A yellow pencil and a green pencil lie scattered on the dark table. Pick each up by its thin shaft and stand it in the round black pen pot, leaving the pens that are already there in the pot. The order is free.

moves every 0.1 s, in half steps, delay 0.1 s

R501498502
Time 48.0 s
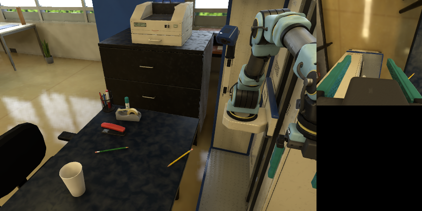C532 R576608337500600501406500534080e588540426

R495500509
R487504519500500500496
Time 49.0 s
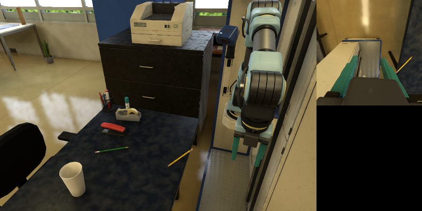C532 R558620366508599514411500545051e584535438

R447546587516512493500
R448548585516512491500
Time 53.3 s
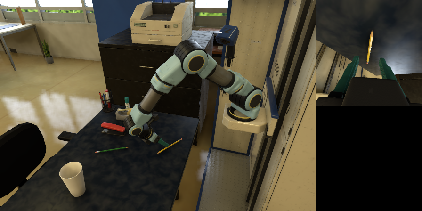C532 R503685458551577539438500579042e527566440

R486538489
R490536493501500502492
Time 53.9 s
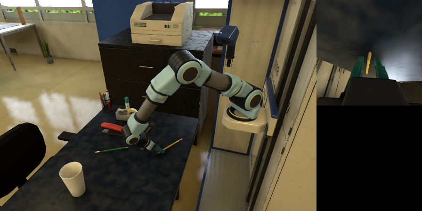C532 R499694456551577539439500579024e522575438

R501500502500500500476
hold
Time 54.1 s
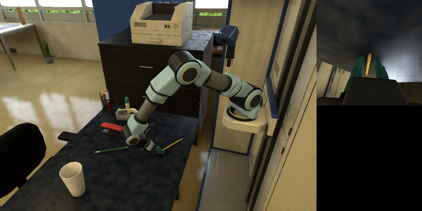C532 R499695456551577539439500579024e522575438

hold
hold
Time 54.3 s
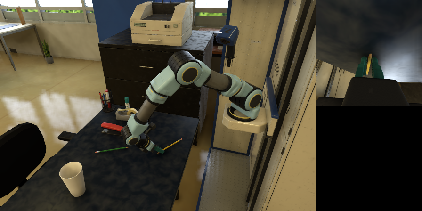C532 R499695455551576539439500579007e522575438

hold
hold
R501486502
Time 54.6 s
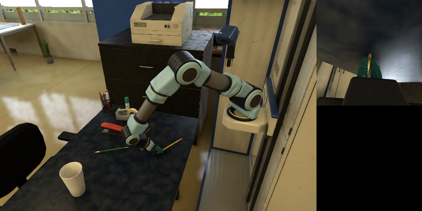C532 R499695456551576539439500579006e522575438

R498472505498500501500
R492452510497504503500
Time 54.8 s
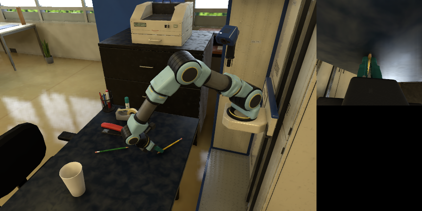C532 R499694456551576539439500579006e522574438

R483436521496510506500
R472424535492518510500
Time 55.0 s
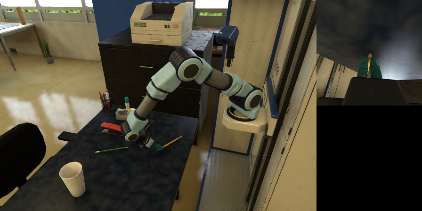C532 R498689457551578538440500580006e524571440

R461422546489524516500
R455426551488526518500
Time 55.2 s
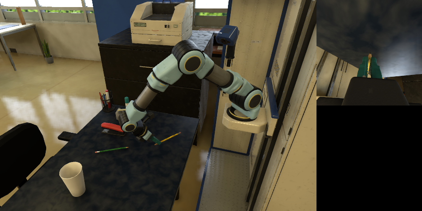C532 R495681460550580533445500583006e526566445

R452432554491526519500
R448438560492526521500
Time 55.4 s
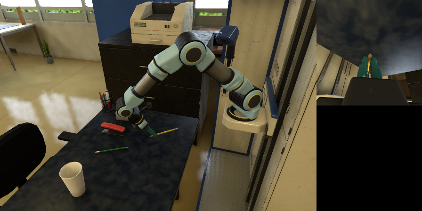C532 R490673465547585524453500588006e528560451

R445440562490526522500
R443444563491526524500
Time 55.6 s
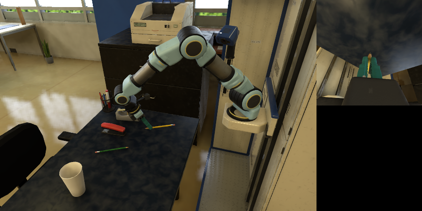C532 R485667472542589517462500593006e530557457

R440446566494526525500
R441450568496526526500
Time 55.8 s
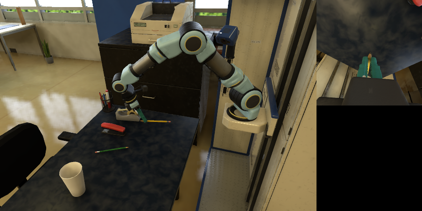C532 R478661478536593510472500596006e532554462

R441450568496526526500
R442454566497526528500
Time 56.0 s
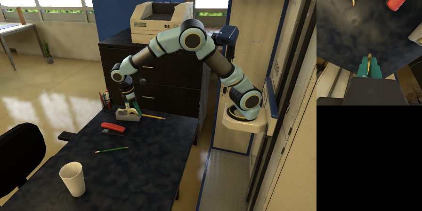C532 R472655486527596505481500598006e533553467

R443456567497524528500
R441458568500524529500
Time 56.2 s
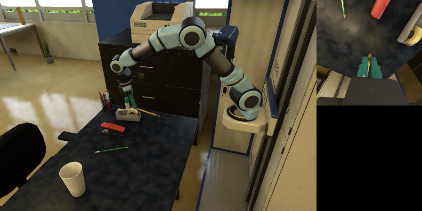C532 R465650493518598502491500600006e533552471

R441458568500524529500
R442460566502522528500e499500518
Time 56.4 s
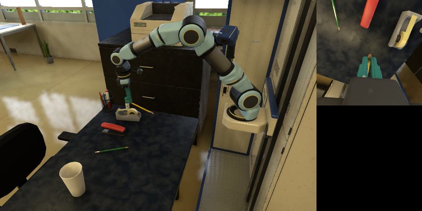C532 R458646500508600500501500600006e534551475

R441462568504522529500
R440464566504522529500
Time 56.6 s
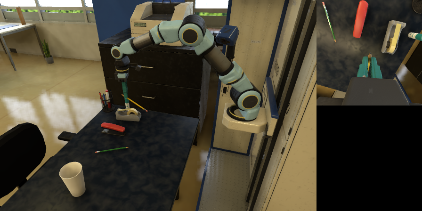C532 R452642507498600500509500600006e534552477

R442464570507524530500
R443466569507524530500
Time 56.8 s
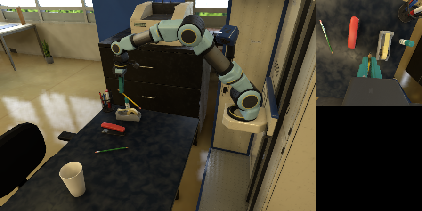C532 R445638515488599502518500598006e533552479

R445468568509522529500
R445468568510522528500
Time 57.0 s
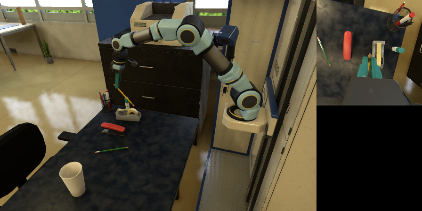C532 R439634522477597506526500596006e533553481

R445470564510520528500
R453472561511518526500
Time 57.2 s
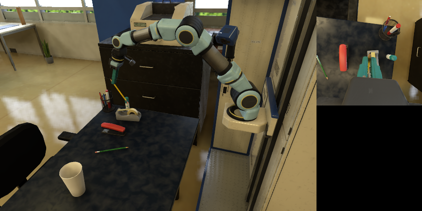C532 R433631529468594512534500594006e532554482

R459476551510516522500
R470484535507512516500
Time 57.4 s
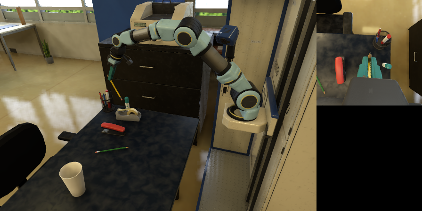C532 R427628536461590518541500591006e530555483

R482488523505508511500
R492492510
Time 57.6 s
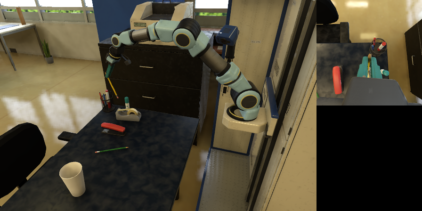C532 R424627540456587522545500589006e529556484

R499498503
hold
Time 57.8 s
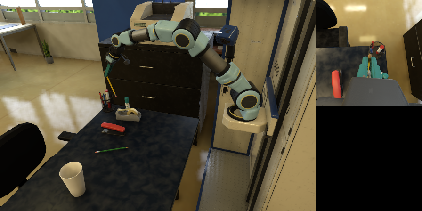C532 R422626542455586524547500588006e529556484

hold
R494496507501500502500
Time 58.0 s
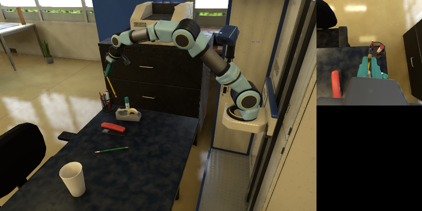C532 R422626542455586524547500588006e529556484

R486496517503502503500
R477494532505506506500
